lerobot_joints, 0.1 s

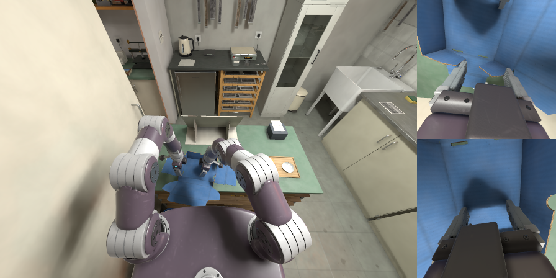R joints -23 65 44 45 36 23 -94, 468 38 888, 3 26 -97, 99 -10 0, 87. L joints -2 49 35 81 1 14 -97, 445 175 956, 0 0 -100, -99 13 0, 86. Torso joints 924. Base. Head 0 52. Camera 16 0 1793, 62 0 -78, 0 -100 0
{"right_j1.pos": -22.8, "right_j2.pos": 65.1, "right_j3.pos": 43.6, "right_j4.pos": 44.7, "right_j5.pos": 35.8, "right_j6.pos": 23.1, "right_j7.pos": -93.9, "right_grip.pos": 93, "left_j1.pos": -1.9, "left_j2.pos": 49.1, "left_j3.pos": 34.9, "left_j4.pos": 81.3, "left_j5.pos": 0.9, "left_j6.pos": 14.4, "left_j7.pos": -96.7, "left_grip.pos": 91, "t1.pos": 923.7, "forward.pos": 0.0, "left.pos": 0.0, "turn_left.pos": 0.0, "pan.pos": -0.1, "tilt.pos": 51.7}

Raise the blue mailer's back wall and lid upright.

{"right_j1.pos": -22.9, "right_j2.pos": 65.9, "right_j3.pos": 43.8, "right_j4.pos": 43.9, "right_j5.pos": 36.4, "right_j6.pos": 22.7, "right_j7.pos": -94.6, "right_grip.pos": 94, "left_j1.pos": -2.0, "left_j2.pos": 49.4, "left_j3.pos": 35.1, "left_j4.pos": 80.0, "left_j5.pos": 3.2, "left_j6.pos": 10.9, "left_j7.pos": -98.8, "left_grip.pos": 89, "t1.pos": 923.0, "forward.pos": 0.0, "left.pos": 0.0, "turn_left.pos": 0.0, "pan.pos": 0.0, "tilt.pos": 51.7}
